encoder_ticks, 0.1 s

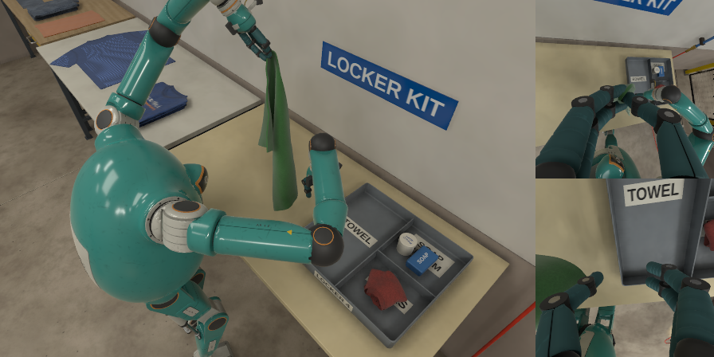R joints 78 70 -56 107 -87 96 -35, 449 -251 993, 0 0 -100, 0 -100 0, 58, tips 0 -38 145, 12 37 146, -12 37 146. L joints 134 45 -56 76 -79 100 -20, 444 -6 1401, 47 -29 -84, -9 -96 28, 0, tips 0 6 145, 12 -5 147, -12 -3 147. Torso joints 477. Base. Camera -82 -774 1856, 39 58 -72, 81 -58 -3
2940,2839,1415,3265,1055,3142,1647,58,0,-38,145,12,37,146,-12,37,146,3574,2555,1416,2912,1152,3191,1817,0,0,6,145,12,-5,147,-12,-3,147,477,0,0,2048

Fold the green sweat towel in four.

2936,2849,1418,3275,1057,3140,1648,59,0,-38,145,12,37,146,-12,37,146,3580,2551,1416,2915,1153,3193,1824,0,0,-20,128,12,17,134,-12,19,134,477,17,18,2093
